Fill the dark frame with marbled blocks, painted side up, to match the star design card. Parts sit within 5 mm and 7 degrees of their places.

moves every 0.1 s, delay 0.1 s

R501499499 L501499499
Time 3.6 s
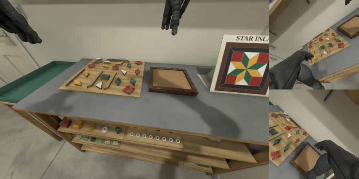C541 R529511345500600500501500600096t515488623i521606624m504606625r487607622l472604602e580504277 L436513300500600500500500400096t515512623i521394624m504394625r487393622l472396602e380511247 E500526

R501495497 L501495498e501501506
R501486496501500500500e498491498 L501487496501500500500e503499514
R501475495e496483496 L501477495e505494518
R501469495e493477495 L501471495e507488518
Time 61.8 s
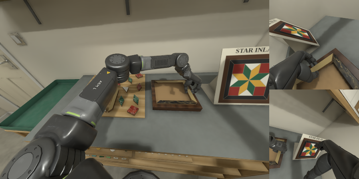C541 R601515320500600500558500581096t515488623i521606624m504606625r487607622l472604602e597508234 L575600352500600497401500510017t515469625i524436625m506436625r490457556l478458551e478544336 E536535

Lt500501499i500498500m500498500
Lt500502500i500498500m500498500
Lt500502500i500497500m500497500
Li500499500m500497500
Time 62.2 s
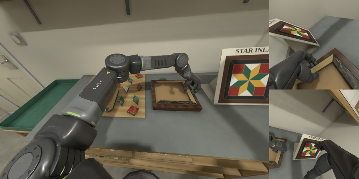C541 R601515321500600500558500581096t515488623i521606624m504606625r487607622l472604602e597508234 L575600352500600497401500510022t515471624i524434625m506434625r490457556l478458551e478544336 E536535

L500499499m500497500
L502499499
L503499499
L503499498
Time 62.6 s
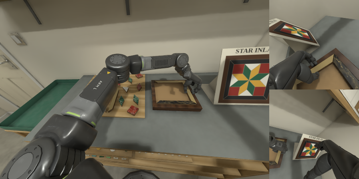C541 R601515321500600500558500581096t515488623i521606624m504606625r487607622l472604602e597508234 L576600352500600497401500510025t514472624i524433625m506431625r490457556l478458551e478544335 E536535

L501499499m499499501
L498499499
L496499500
L496499500t500499499m500501500
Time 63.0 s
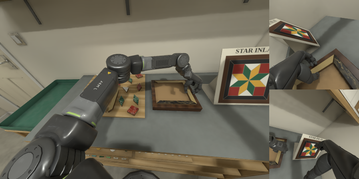C541 R601515321500600500558500581096t515488623i521606624m504606625r487607622l472604602e597508234 L576600352500600497401500510026t514473625i524433625m506430626r490457556l478458551e479544335 E536535

hold
hold
hold
L499492499m501501500
L496486499t500504501i500497500m501498500r500501502l500501501
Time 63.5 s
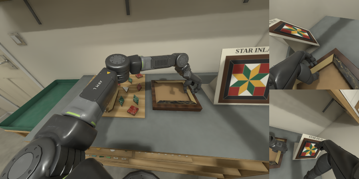C541 R601515321500600500558500581096t515488623i521606624m504606625r487607622l472604602e597508234 L575600352500600497401500510025t514472624i524433625m506431625r490457556l478458551e478544336 E536535

L484483498t500505501r500502506l500500503
L470486498501500500500r500501504l500501504
L456488499r500503504l501503504
L448492499501500500500t501501500r500502504l501502504e449489506
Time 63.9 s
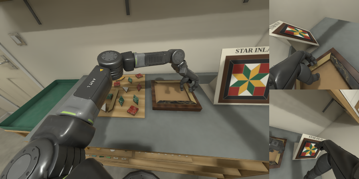C541 R601515320500600500558500581096t515488623i521606624m504606625r487607622l472604602e596508234 L567594352500600498401500510032t514476625i524430625m507429625r490459560l478459555e471541337 E536535

L444494499l501501504
L444494498
L444495498500500501500r500499502
L444495498
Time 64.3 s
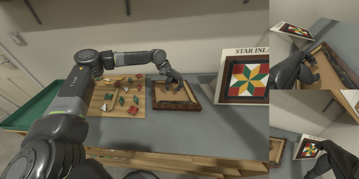C541 R601515321500600500558500581096t515488623i521606624m504606625r487607622l472604602e597508234 L545592352500600499401500510032t515477625i524430625m507429625r490461564l479461559e449538339 E536535

L444496498e449502491
L444496499500500501500e451502488
L445496499
L445497498
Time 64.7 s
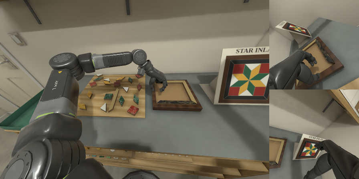C541 R601515321500600500558500581096t515488623i521606624m504606625r487607622l472604602e597508234 L522591352500600500400500510032t515477625i524430625m507429625r490460565l479461559e427539335 E536535

L445498498500499500500
L445499498
L444500498
L446502498
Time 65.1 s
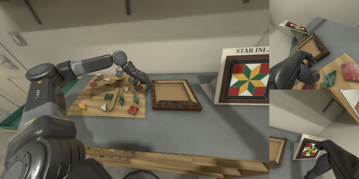C541 R601515321500600500558500581096t515488623i521606624m504606625r487607622l472604602e597508234 L500590351500600500400500509032t515477625i524430625m507429625r490460565l479461559e408544326 E536535

L446504498500500501500
L446506498
L446507498
L447509498
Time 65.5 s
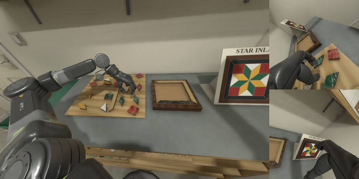C541 R601515321500600500558500581096t515488623i521606624m504606625r487607622l472604602e597509234 L478593351500600500400500509032t515477625i524430625m507429625r490460565l479461559e392552314 E536535

L454510498
L461510498
L473507499e491511483
L482504499
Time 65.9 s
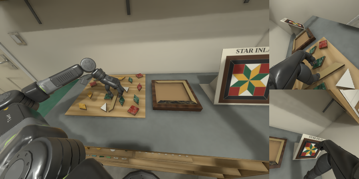C541 R601515321500600500558500581096t515488623i521606624m504606625r487607622l472604602e597509234 L460597350500600500400500509032t515477625i524430625m507429625r490460565l479461559e383557303 E536535

L492502499
hold
hold
L500498499
hold
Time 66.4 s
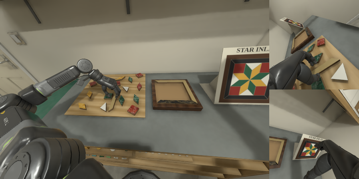C542 R601515321500600500558500581096t515488623i521606624m504606625r487607622l472604602e597508234 L456598350500600500400500509032t515477625i524430625m507429625r490460565l479461559e382559300 E536535

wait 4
L501499498
hold
hold
L501498499
hold
hold
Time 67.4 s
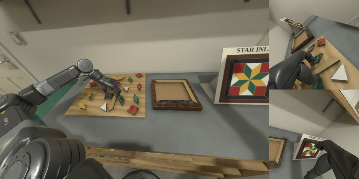C542 R601515321500600500558500581096t515488623i521606624m504606625r487607622l472604602e597508234 L457598350499600500400499509032t515477625i524430625m507429625r490460565l479461559e382559300 E536535

L499502495
L498506492
L498510491
L498513493
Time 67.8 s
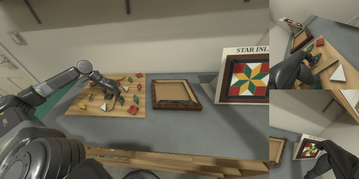C542 R601515321500600500558500581096t515488623i521606624m504606625r487607622l472604602e597508234 L456599349500600500400500509032t515477625i524430625m507429625r490460565l479461559e381559298 E536535

L499512496
L500509498
L500504499
hold
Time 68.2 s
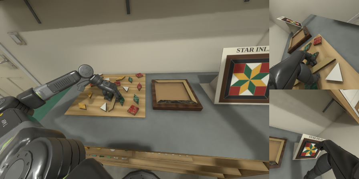C542 R601515321500600500558500581096t515488623i521606624m504606625r487607622l472604602e597508234 L456604347499600500400499509032t515477625i524430625m507429625r490460565l479461559e380560297 E536535

hold
Lt500497500i500502500m500503500
Lt500494500i500504500m500505500
Li500504500m500505500
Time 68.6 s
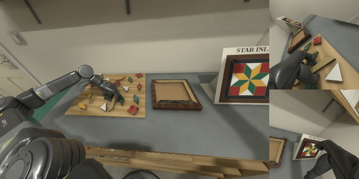C542 R601515321500600500558500581096t515488623i521606624m504606625r487607622l472604602e597508234 L456604348500600500400500509030t515475625i524431625m507431625r490460565l479461559e380560297 E536535

Lt500495500i500504500m500505500
Lt500495500i500504500m500505500
Li500504500m500505500
Lt499500500i500505500m500500499
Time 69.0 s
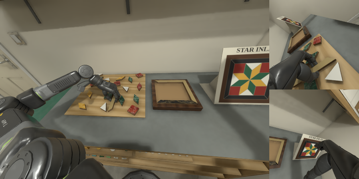C542 R601515321500600500558500581096t515488623i521606624m504606625r487607622l472604602e597508234 L456604348500600500400500509019t515470625i524436625m507436626r490460565l479461559e380560297 E536535

Lt500493498i499502499m499504498
Lt501484495i499505498m499507497r500500498l500500498
Lt502478492i499507497m499510496r500500497
Lt502480493i499508497l501500497
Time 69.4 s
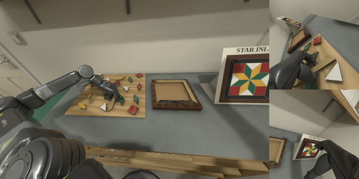C542 R601515321500600500558500581096t515488623i521606624m504606625r487607622l472604602e597508234 L456605348499600500400499509017t515469624i523437625m506437625r490460564l479461558e380560297 E536535

L501492498i499509497m500510496r500500497
L502485499r500500497l501499497
L512478500r500500497
L524476501
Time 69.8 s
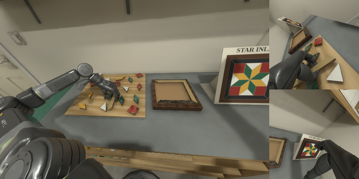C542 R601515321500600500558500581096t515488623i521606624m504606625r487607622l472604602e597508234 L456601348500600500400500509016t515468624i524437625m506437625r491460561l479460555e380560297 E536535

L539479502r500499497l500500498
L549483503501500500500
L555486504
L555487505r499499499l500499499e531479536
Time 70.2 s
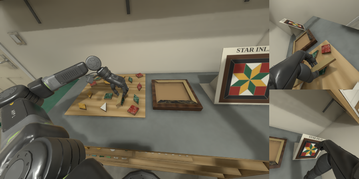C542 R601515320500600500558500581096t515488623i521606624m504606625r487607622l472604602e597508234 L472594349499600500400499509016t515468624i524437625m507437625r491459558l479460553e386555307 E536535

Re500498498 L556488505502500499500e534476534
L555490506503500499500e536476531
L555493506503500500500r500499499l500499499
L556496507503500499500
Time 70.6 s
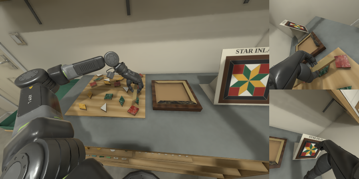C541 R602516321500600500558500581096t515488623i521606624m504606625r487607622l472604602e597509234 L495590352499600502400499509016t515468624i524437625m507437625r490459557l479459552e400547322 E536535

L555500506504501499500
L553503506504501499500
L547506505504500499500e540491517
L540507504e537492513
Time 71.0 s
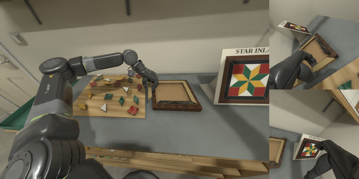C541 R601516321500600500558500581096t515488623i521606624m504606625r487607622l472604602e597508234 L517591355500600506401499510016t515468624i524437625m507437625r490458556l478458551e418541332 E536535

L529506502
L518503501502500500500
L508501500
hold
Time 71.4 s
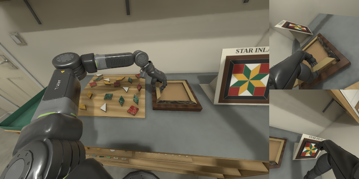C541 R601515321500600500558500581096t515488623i521606624m504606625r487607622l472604602e597508234 L528594357500600509400499510016t515468624i524437625m507437625r490458556l478458551e429539336 E536535

L500499499500500499500
hold
hold
hold
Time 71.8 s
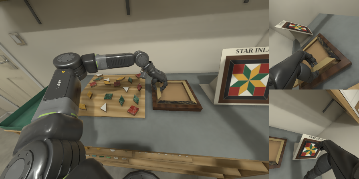C541 R601515321500600500558500581096t515488623i521606624m504606625r487607622l472604602e597508234 L528594357501600509400500510016t515468624i524437625m507437625r490458556l478458551e430539336 E536535

hold
L501501499
L501505498500501500500
L501509498
L500510498500501500500
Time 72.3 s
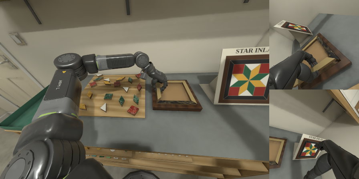C541 R601515321500600500558500581096t515488623i521606624m504606625r487607622l472604602e597508234 L529595357501600509401500511016t515468624i524437625m507437625r490458556l478458551e430540336 E536535

L499508497
L498504495
L497501494
L497500493
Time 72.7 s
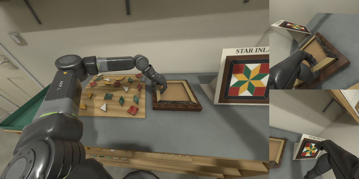C541 R601515321500600500558500581096t515488623i521606624m504606625r487607622l472604602e597508234 L528599356501600508401500511016t515468624i524437625m507437625r490458556l478458551e430541336 E536535

L498499495499500500500
L499499496498500501500
L500501498497500501500
L500502498496501501500
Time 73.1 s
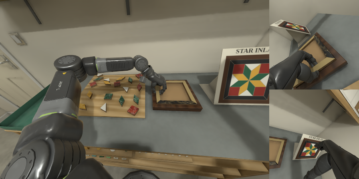C541 R601515321500600500558500581096t515488623i521606624m504606625r487607622l472604602e597508234 L527599354500600507401499511016t515468624i524437625m507437625r490458556l478458551e429542336 E536535

L500502499496501500500
L500501498497500500500t502486496i499507498m499508498r500499500
L500500498t501495499i500502499m500503499
Lt500501500i500499500m500499500r500501500
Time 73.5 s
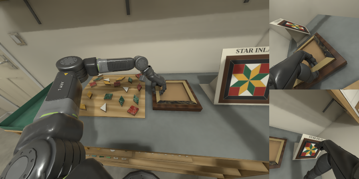C542 R601515321500600500558500581096t515488623i521606624m504606625r487607622l472604602e597508234 L527600354500600502401500511016t515468624i524437625m506437626r490457556l478458551e430543336 E536535

Lt500501500i500499500r500501500
Lt500501500i500498500m500498500
Lt500502500i500498500m500498500
Li500498500
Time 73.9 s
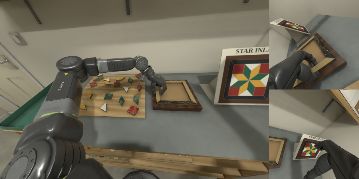C541 R601515321500600500558500581096t515488623i521606624m504606625r487607622l472604602e597508234 L527600354500600502401500511021t515470624i524434625m506435626r490458556l478458551e430543337 E536535

Lt501502500i500499500
Li500501500
L498499499t501502500
L496499499
hold
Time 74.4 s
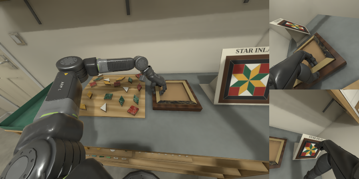C541 R601515321500600500558500581096t515488623i521606624m504606625r487607622l472604602e597508234 L527600354500600502401500511023t515472624i524434625m506433626r490458556l478458551e430543337 E536535

hold
L501499499
L503499499t499499500m500500499
Li500502500
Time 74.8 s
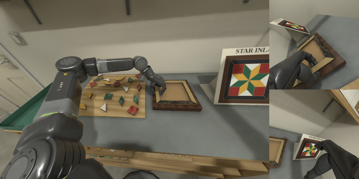C541 R601515321500600500558500581096t515488623i521606624m504606625r487607622l472604602e597508234 L527600354500600502401500511025t516473624i524433625m506433626r490458556l478458551e429543336 E536535

Li500501500
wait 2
L500493498
L498487499500499500500t500502500i500497500m500498501
L488483503500496500500t500509500i500491500m500492500r500502503l501502503e491491496
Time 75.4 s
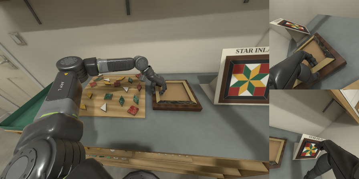C541 R601515321500600500558500581096t515488623i521606624m504606625r487607622l472604602e597508234 L527600354500600502401499511023t515472624i524435625m506433625r490458556l478458551e430543336 E536535

L475485507499491500500r500501506l500502505
L462488512499486500500m500495500l500501504
L455492516499483500500r500500503l500500502
L451494519500482500500r500500502l500500502
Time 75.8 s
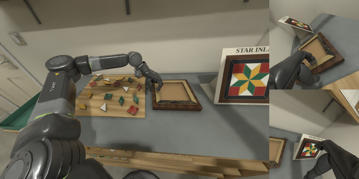C542 R601515321500600500558500581096t515488623i521606624m504606625r487607622l472604602e597508234 L518594357500600501400500500040t515480624i524426625m506426625r490460561l478460555e421541333 E536535

L451495521500482500500r500500502
L452495521500482501500r500500502l500500502
L453497522499481501500r500500502e471508480
L454501521500482500500r500500502l500500502e474509481
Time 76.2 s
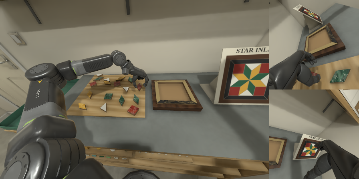C542 R601515321500600500558500581096t515488623i521606624m504606625r487607622l472604602e597508234 L498592366500600500403500475041t515481624i524426625m506425625r490460564l478460558e406545325 E536535

L455505521500483500500e477510482
L460509518500485501500l501501501
L468511515500489501500
L478511509500493501500
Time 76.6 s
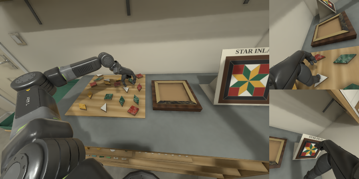C541 R601516321500600500558500581096t515488623i521606624m504606625r487607622l472604602e597509234 L481595375500600499412500452041t515481624i524426625m506425625r490460566l478461559e397549319 E536535

L486507505501496500500
L494503501
hold
L500499499
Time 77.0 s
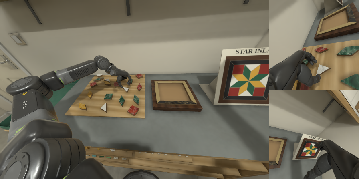C541 R602516321500600500558500581096t515488623i521606624m504606625r487607622l472604602e597509234 L474599378500600500416500446041t515481624i524426625m506425625r490460566l479461560e394551316 E536535

hold
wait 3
L503501496500501500500
L505505493
L505510492500501500500
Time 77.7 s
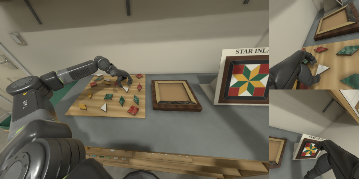C541 R602516321500600500558500581096t515488623i521606624m504606625r487607622l472604602e597508234 L474599378500600500415500447041t515481624i524426625m506425625r490460566l479461560e394551316 E536535

L504513493500501500500
L502512496
L501509498
L500504499
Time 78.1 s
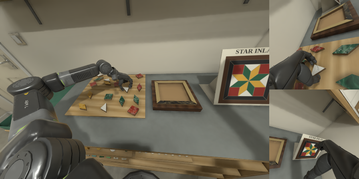C541 R602516321500600500558500581096t515488623i521606624m504606625r487607622l472604602e597509234 L475605376500600500415499448041t515481624i524426625m506425625r490460566l479461560e394552316 E536535

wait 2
Lt500497500i500502500m500503500
Lt500495500i500505500m500505500
Lm500505500
Lt500496500i500504500m500505500
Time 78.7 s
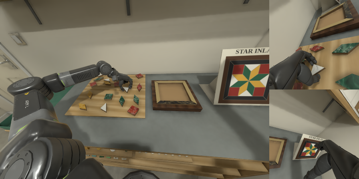C541 R601516321500600500558500581096t515488623i521606624m504606625r487607622l472604602e597508234 L475606376500600500415500448036t515478624i524428625m506428625r490460566l479461560e394552316 E536535

Lt500496500i500504500m500505500
Li500504500m500505500
Lt500496500i500504500m500505500
Lt501500500i499500500m500501500
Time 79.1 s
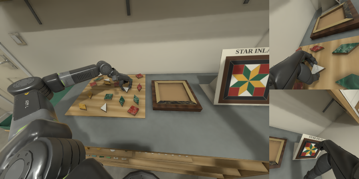C541 R602516321500600500558500581096t515488623i521606624m504606625r487607622l472604602e597509234 L475606376500600500415500448026t515475624i524433625m506434626r490460566l479461560e394552316 E536535

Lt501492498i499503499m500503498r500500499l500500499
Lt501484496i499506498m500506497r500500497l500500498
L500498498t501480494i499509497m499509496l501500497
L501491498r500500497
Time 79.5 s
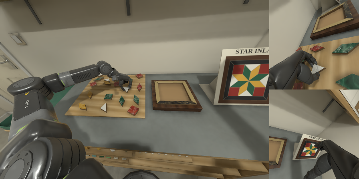C541 R602516321500600500558500581096t515488623i521606624m504606625r487607622l472604602e597509234 L475606376500600500415500448023t515473624i524434625m506435625r491460564l479461558e394552316 E536535

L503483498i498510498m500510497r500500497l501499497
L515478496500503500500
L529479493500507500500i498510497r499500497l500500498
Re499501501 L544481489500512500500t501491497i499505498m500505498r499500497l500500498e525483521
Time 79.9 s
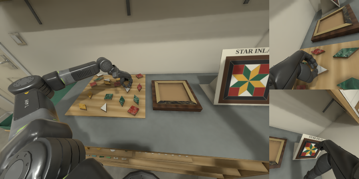C541 R602516321500600500558500581096t515488623i521606624m504606625r487607622l472604602e598509234 L479600375500600500414500450000t516458620i522442623m506443622r491460561l480460555e395551317 E536535

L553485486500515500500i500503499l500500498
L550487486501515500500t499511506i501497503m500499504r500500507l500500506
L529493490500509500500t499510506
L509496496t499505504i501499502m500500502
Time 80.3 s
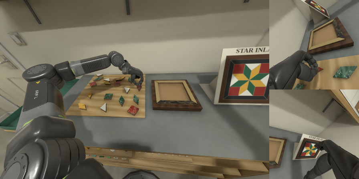C542 R601515321500600500558500581096t515488623i521606624m504606625r487607622l472604602e597508234 L498594370499600500405499467002t516460622i523442624m506444624r490460563l479461557e406544325 E536535

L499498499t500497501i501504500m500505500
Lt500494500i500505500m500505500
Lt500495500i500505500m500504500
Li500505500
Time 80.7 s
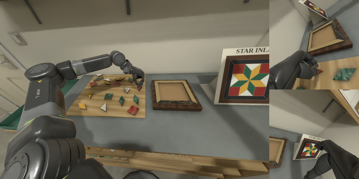C541 R601515321500600500558500581096t515488623i521606624m504606625r487607622l472604602e597508234 L499594370500600500405500468000t515459625i524445625m506448626r490460566l479461560e408544326 E536535

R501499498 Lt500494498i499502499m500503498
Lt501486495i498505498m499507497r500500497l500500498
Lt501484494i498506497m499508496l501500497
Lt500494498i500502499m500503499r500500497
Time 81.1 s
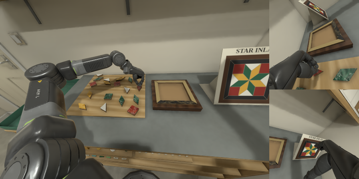C541 R601515321500600500558500581096t515488623i521606624m504606625r487607622l472604602e597508234 L499594370500600500405499468000t515456624i523448625m506450625r490460565l479461559e407544326 E536535

Lt500497499i500501499m500502499r500500497l501500497
L497497500t500499499i500499500m500500499l500500498
L491495501500499500500t500508501i501492501m501491501r500500501l500500501
L481496504501498500500t500520501i502482502m501484501
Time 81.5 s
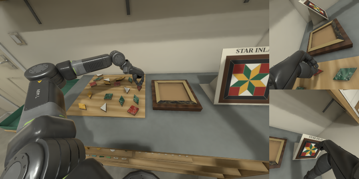C541 R601515321500600500558500581096t515488623i521606624m504606625r487607622l472604602e597508234 L498593370500600500405500468000t515457624i524446625m506449625r490460561l479461555e407544326 E536535

L469501508501497500500t499523500i500482500m500482500r500500502l500501503
L462506510500496500500i499487499m500484499r500500502l500500502
L460510509r500500502l500500502
L465510507500499500500t500503500m500495500r500500502
